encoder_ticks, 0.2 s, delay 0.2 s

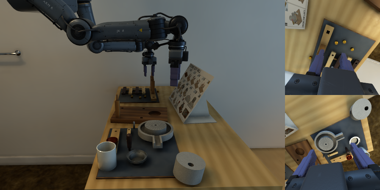R joints 39 -8 -10 58 2 -98 10, 631 -119 314, 0 0 -100, 0 -100 0, 94. L joints 5 2 37 88 -16 -94 -85, 395 475 190, 0 0 -100, -90 -44 1, 44. Torso joints 719. Base. Camera 700 -951 528, -23 92 -32, 97 24 -1
2497,1960,1936,2707,2071,933,2167,94,2106,2075,2465,3050,1862,978,1086,44,719,0,0,2048

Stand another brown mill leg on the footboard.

2497,1960,1936,2707,2071,933,2167,94,2177,2156,2518,2918,1785,1007,967,44,719,0,0,2048
